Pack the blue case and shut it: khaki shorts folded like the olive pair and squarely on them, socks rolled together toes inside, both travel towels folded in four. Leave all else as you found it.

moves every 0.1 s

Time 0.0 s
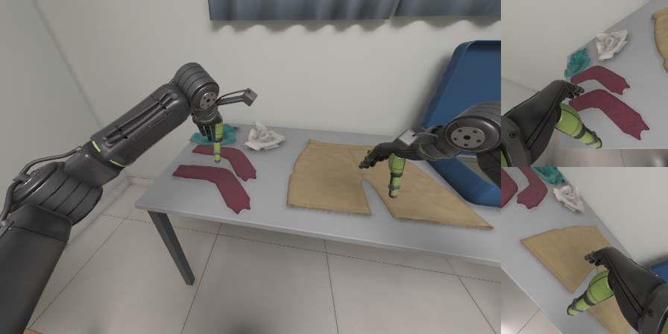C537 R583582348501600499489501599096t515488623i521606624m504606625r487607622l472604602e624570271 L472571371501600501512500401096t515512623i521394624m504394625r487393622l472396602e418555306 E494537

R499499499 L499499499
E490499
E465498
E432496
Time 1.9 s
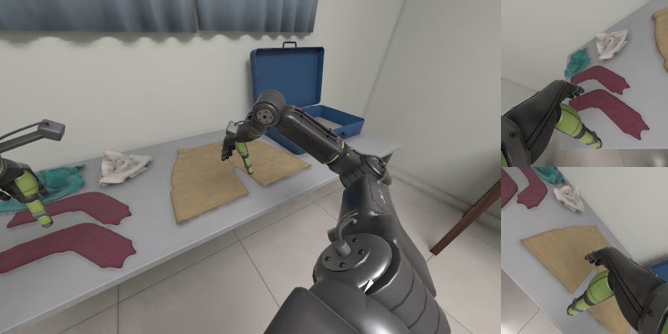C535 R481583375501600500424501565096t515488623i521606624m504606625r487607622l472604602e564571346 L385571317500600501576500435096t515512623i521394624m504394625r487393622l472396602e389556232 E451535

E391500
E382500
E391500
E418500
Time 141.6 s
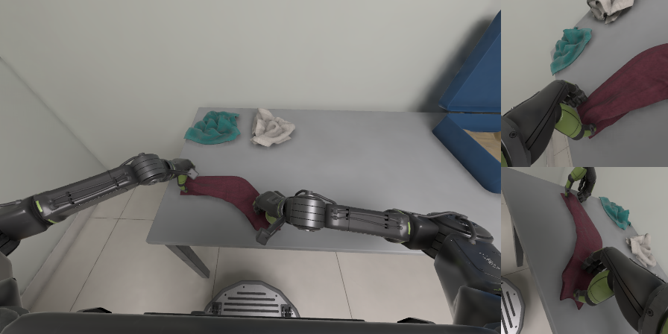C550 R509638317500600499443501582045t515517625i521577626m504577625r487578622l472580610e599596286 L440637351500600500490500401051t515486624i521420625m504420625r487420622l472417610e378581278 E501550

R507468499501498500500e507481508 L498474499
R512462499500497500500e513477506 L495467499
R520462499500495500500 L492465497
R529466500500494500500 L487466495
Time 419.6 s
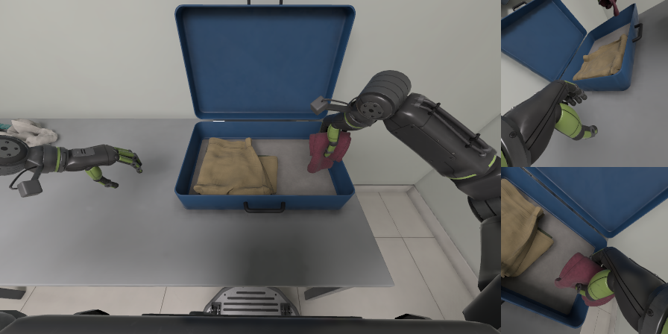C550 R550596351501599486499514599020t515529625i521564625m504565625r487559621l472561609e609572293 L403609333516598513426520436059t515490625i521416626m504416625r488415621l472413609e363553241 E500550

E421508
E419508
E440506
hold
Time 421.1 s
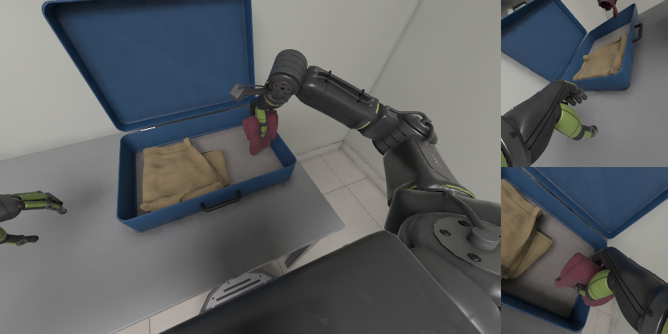C552 R504597364505599489463512592020t515529625i521564625m504565625r487559621l472561609e581572329 L374608293510598518454520414059t515490625i521416626m504416625r488415621l472413609e370552194 E479552

R500503501502500501500
R500504501502500501500
R500504501502500501500
R500504502503500501500
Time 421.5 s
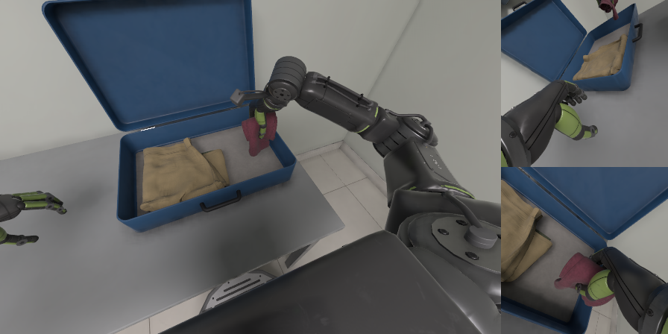C552 R504599365504600492463509593020t515529625i521564625m504565625r487559621l472561609e582573328 L374608293510598518454520414059t515490625i521416626m504416625r488415621l472413609e370552194 E479552

R499504502503500501500
R499504502502500501500
R499504502502500501500
R500504502502500501500
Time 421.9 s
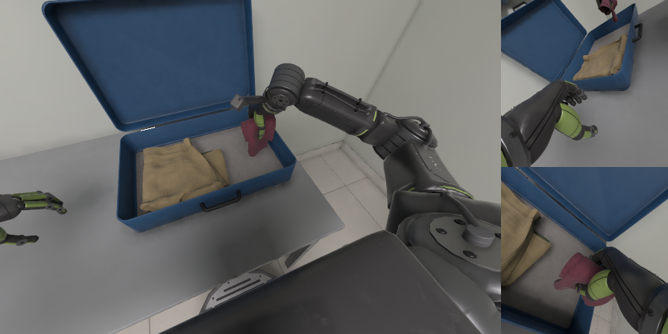C552 R503601366502600496463504593020t515529625i521564625m504565625r487559621l472561609e582575328 L374608293510598518454520414059t515490625i521416626m504416625r488415621l472413609e370552194 E479552

R500503501502500501500
R500503501502500502500
R500504501503500502500
R500504502
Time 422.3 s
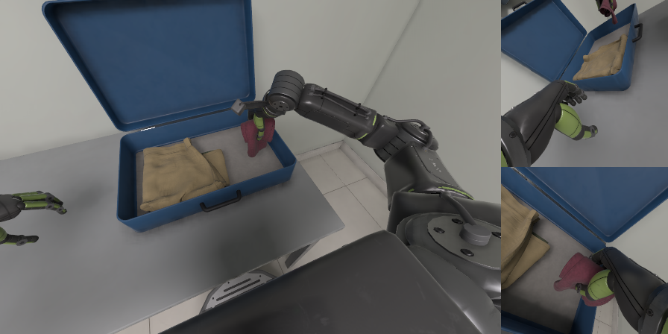C552 R502603367500600500463500593020t515529625i521564625m504565625r487559621l472561609e583576327 L374608293510598518454520414059t515490625i521416626m504416625r488415621l472413609e370552194 E479552

R500504501502500501500
R500504502503500501500
R500504501503499501500
R500504501502499501500
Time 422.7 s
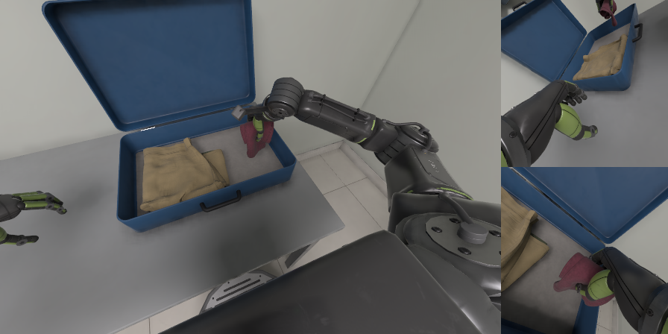C552 R501606368499600503462497592020t515530625i521564625m504565625r487559621l472561609e584577326 L374608293510598518454520414059t515490625i521416626m504416625r488415621l472413609e370552194 E479552

R500504501502500501500
R500504502503500501500
R500504502503500501500
R500504501503500502500
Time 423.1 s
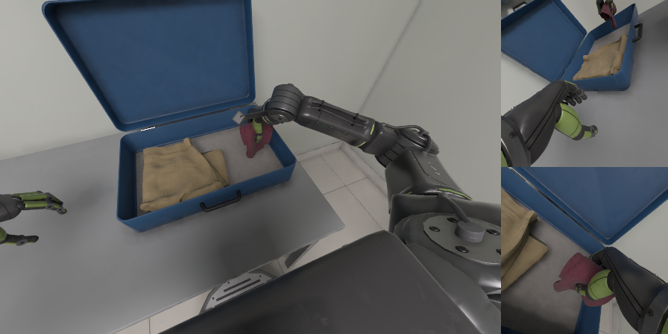C552 R501608370498600507462493592020t515530625i521564625m504565625r487559621l472561609e585578325 L374608293510598518454520414059t515490625i521416626m504416625r488415621l472413609e370552194 E479552

R500504501503500502500
R501504501
R500504501502500501500
R500505501503500501500
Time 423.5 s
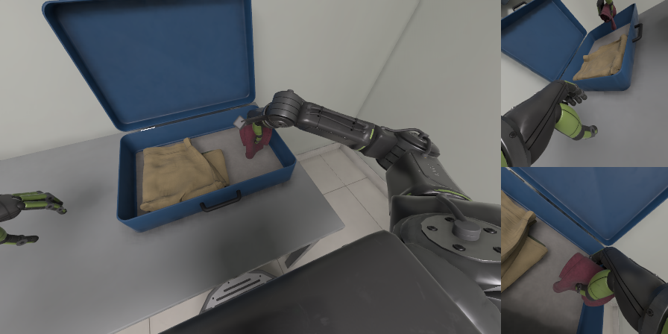C552 R500610370496599510462489592020t515530625i521564625m504565625r487559621l472561609e585580324 L374608293510598518454520414059t515490625i521416626m504416625r488415621l472413609e370552194 E479552

R500505501504500502500
R500504501503500502500
R501504500503500501500
R501504500503500501500
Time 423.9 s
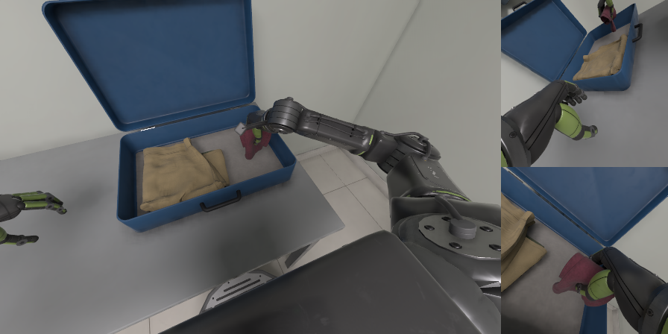C552 R500612371494599515462484591020t515530625i521564625m504565625r487559621l472561609e586581322 L374608293510598518454520414059t515490625i521416626m504416625r488415621l472413609e370552194 E479552

R500504500502500501500
R500504501502500501500
R500505501502500501500
R501505501502500501500
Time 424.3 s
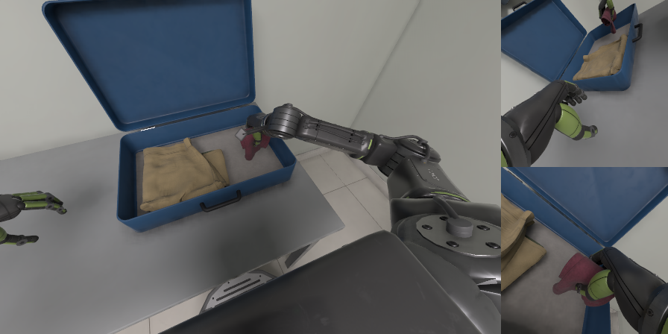C552 R500615372493598518462481591020t515530625i521564625m504565625r487559621l472561609e587583321 L374608293510598518454520414059t515490625i521416626m504416625r488415621l472413609e370552194 E479552

R501504501
R501504500501500501500
R500505500502500501500
R500505500502500501500
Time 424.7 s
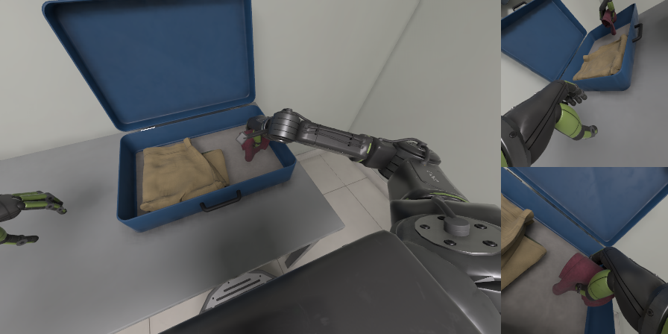C552 R500617372492598520462478590020t515530625i521564625m504565625r487559621l472561609e587584320 L374608293510598518454520414059t515490625i521416626m504416625r488415621l472413609e370552194 E479552

R500505500502500501500
R501505500502500501500
R501505500502500501500
R501504501502500501500
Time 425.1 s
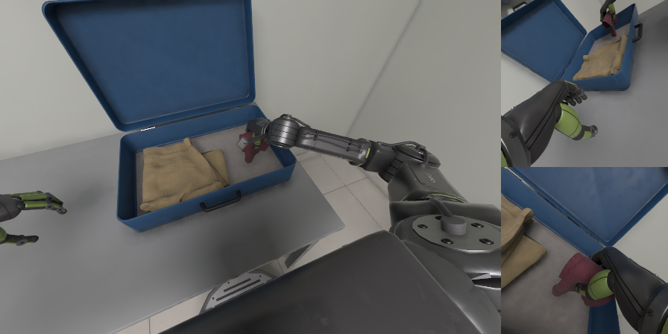C552 R499620373490597523463475589020t515530625i521564625m504565625r487559621l472561609e588586319 L374608293510598518454520414059t515490625i521416626m504416625r488415621l472413609e370552194 E479552

R501505500502500501500
R501505500502500501500
R501504500502500501500
R501504500
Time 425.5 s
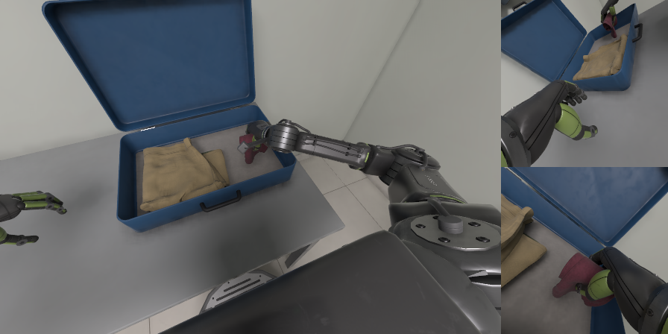C552 R499622373489596526463472589020t515530625i521564625m504565625r487559621l472561609e588587318 L374608293510598518454520414059t515490625i521416626m504416625r488415621l472413609e370552194 E479552

R501505499501501500500
R501505499501500501500e501500499
R501505499501500501500
R501504499
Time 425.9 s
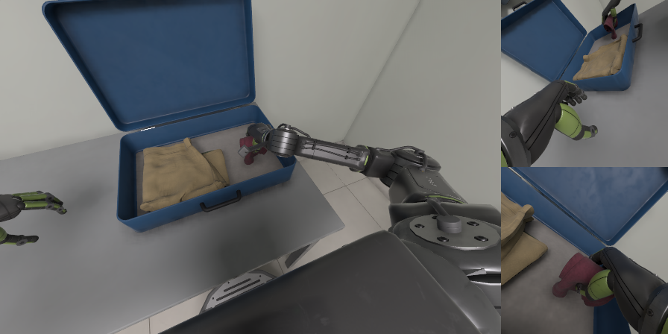C552 R499624373488596527463470588020t515530625i521564625m504565625r487559621l472561609e589588318 L374608293510598518454520414059t515490625i521416626m504416625r488415621l472413609e370552194 E479552

R501504497
R502503497499500499500
R503504496
R503504496499500500500
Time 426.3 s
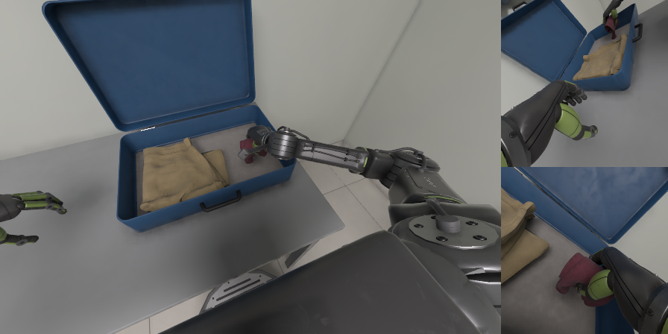C552 R500627372489596526463472589020t515530625i521564625m504565625r487559621l472561609e589588317 L374608293510598518454520414059t515490625i521416626m504416625r488415621l472413609e370552194 E479552

R503503496498500500500
R502502496
R502502496499500499500
R503503496499500499500
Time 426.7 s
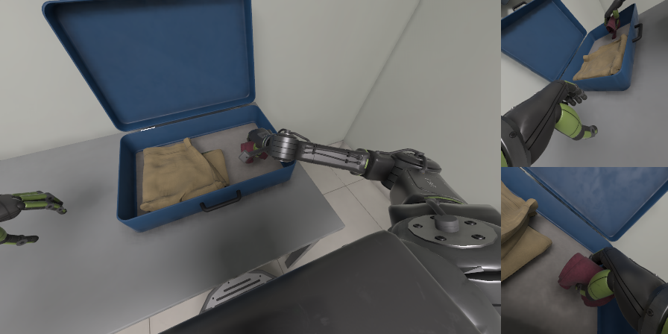C552 R500628370490596524463474589020t515530625i521564625m504565625r487559621l472561609e589589317 L374608293510598518454520414059t515490625i521416626m504416625r488415621l472413609e370552194 E479552

R503502496499500500500
R502502495498500500500
R502502495497500499500
R502503496497500498500
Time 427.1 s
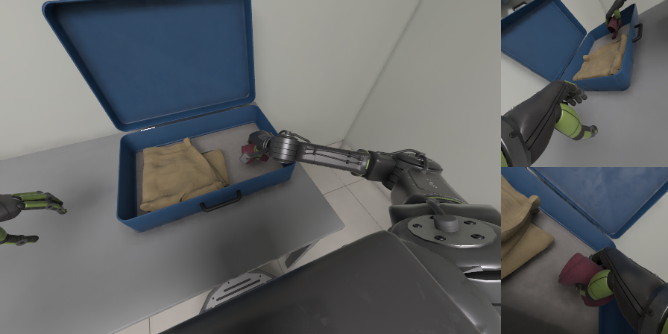C552 R501630368491597521463477590020t515530625i521564625m504565625r487559621l472561609e590589316 L374608293510598518454520414059t515490625i521416626m504416625r488415621l472413609e370552194 E479552

R503503497497500498500
R503502496496500499500
R503502496496500499500
R502502496497500499500
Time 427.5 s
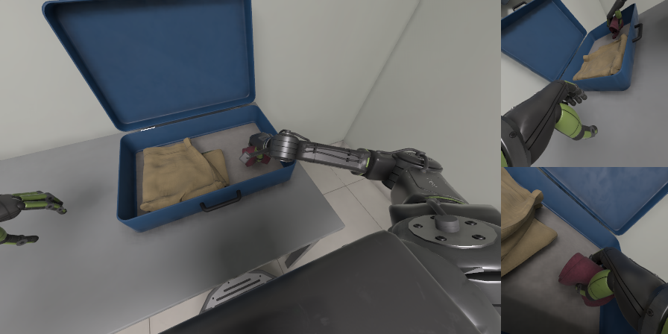C552 R502631367493598516462482591020t515530625i521564625m504565625r487559621l472561609e590588317 L374608293510598518454520414059t515490625i521416626m504416625r488415621l472413609e370552194 E479552

R502502496497500499500
R502502495496500499500
R503502496496500498500
R503502496496500498500
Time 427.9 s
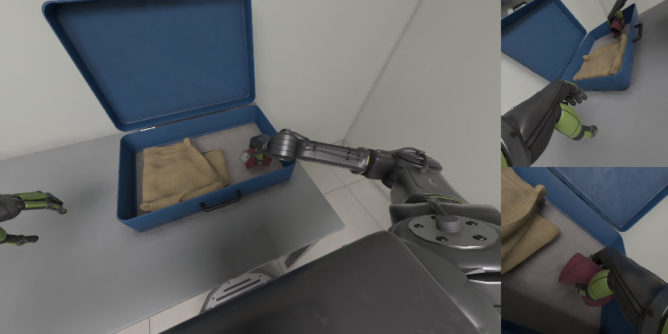C552 R503633365495599511462488592020t515530625i521564625m504565625r487559621l472561609e589588317 L374608293510598518454520414059t515490625i521416626m504416625r488415621l472413609e370552194 E479552

R503502495496500498500
R502502495496500498500
R502502496496500499500
R502502496496500499500
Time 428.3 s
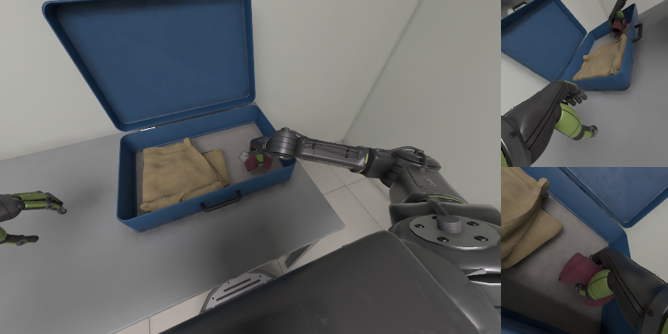C552 R504634363498600505462495592020t515530625i521564625m504565625r487559621l472561609e589588318 L374608293510598518454520414059t515490625i521416626m504416625r488415621l472413609e370552194 E479552

R503502496495500498500
R503502496495500498500
R503502496495500498500
R502502496495499498500
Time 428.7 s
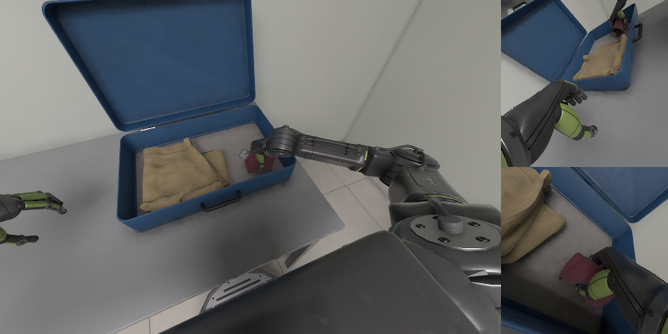C552 R505635361501600498462503592020t515530625i521564625m504565625r487559621l472561609e588587318 L374608293510598518454520414059t515490625i521416626m504416625r488415621l472413609e370552194 E479552

R502502496495499498500
R502502496495500498500
R502501497496500499500
hold
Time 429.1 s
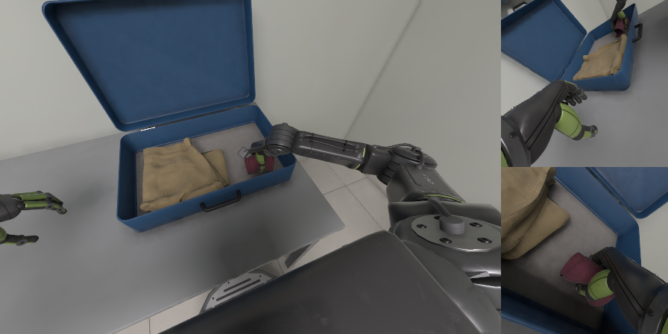C552 R505637359503599490461510592020t515530625i521564625m504565625r487559621l472561609e587587319 L374608293510598518454520414059t515490625i521416626m504416625r488415621l472413609e370552194 E479552

hold
hold
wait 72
R501500499500501499500
R501501498499501499500i500499500
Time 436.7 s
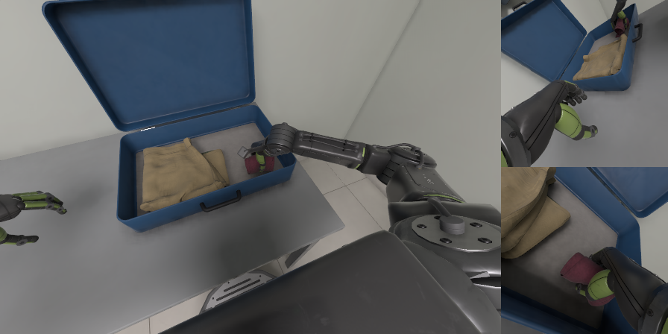C552 R505637359504599490462511592020t515530625i521564625m504565625r487559621l472561609e587587319 L374608293510598518454520414059t515490625i521416626m504416625r488415621l472413609e370552194 E479552

R501501498498500499500t500500499i500500501r500502500l500502500
R502501499497500499500t500498499i500502500m500501500r500506500l500506500
R501501499498500499500t500497500i500503500m500502501r500508500l500508500
R501501500498500499500t500494500i500506500m500506500r500509500l500509500
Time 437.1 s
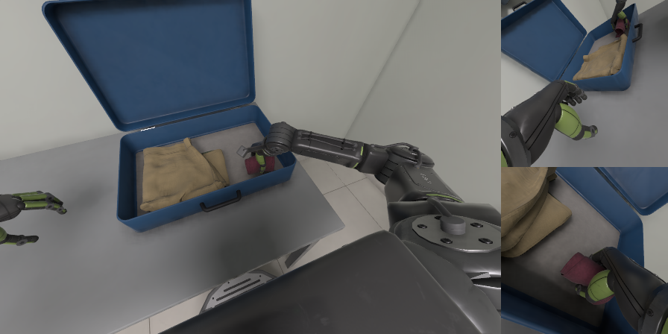C552 R505637359506599487462514591024t515527624i521567625m504566625r487566621l472568609e586587320 L374608293510598518454520414059t515490625i521416626m504416625r488415621l472413609e370552194 E479552

Rm500505500
R500499501t500495500i500504500m500506500r500506500l500505500
R499499502t500496500i500504500m500507500r500505500l500505500
R499499503t500495500i500505500m499508500r500505500l500506500
